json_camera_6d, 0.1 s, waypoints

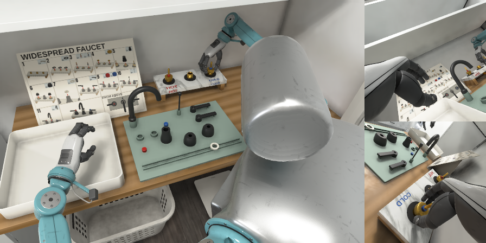R 133 -245 1159, -3 73 68, -90 28 -34, 40, tips 15 19 124, 21 74 125, 4 75 126. L -276 54 752, 14 -20 97, 7 98 20, 40, tips 15 -19 124, 21 -75 125, 4 -74 125. Base. Camera 709, 2 -73 -69
{"right": {"position": [0.133, -0.245, 1.159], "rotation": [0.442, 0.623, -0.646, -0.897, 0.284, -0.340], "gripper": 0.040, "thumb": [0.015, 0.019, 0.124], "index": [0.021, 0.074, 0.125], "middle": [0.004, 0.075, 0.126]}, "left": {"position": [-0.276, 0.054, 0.752], "rotation": [0.987, -0.036, -0.155, 0.066, 0.978, 0.196], "gripper": 0.040, "thumb": [0.015, -0.019, 0.124], "index": [0.021, -0.075, 0.125], "middle": [0.004, -0.074, 0.125]}, "base": [0.000, 0.000, 0.000]}

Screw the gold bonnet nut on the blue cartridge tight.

{"right": {"position": [0.134, -0.245, 1.160], "rotation": [0.447, 0.620, -0.645, -0.895, 0.298, -0.333], "gripper": 0.041, "thumb": [0.015, 0.018, 0.124], "index": [0.021, 0.074, 0.125], "middle": [0.004, 0.075, 0.126]}, "left": {"position": [-0.275, 0.054, 0.751], "rotation": [0.988, -0.042, -0.148, 0.070, 0.980, 0.187], "gripper": 0.040, "thumb": [0.014, -0.019, 0.124], "index": [0.021, -0.075, 0.125], "middle": [0.004, -0.075, 0.125]}, "base": [0.000, 0.000, 0.000]}
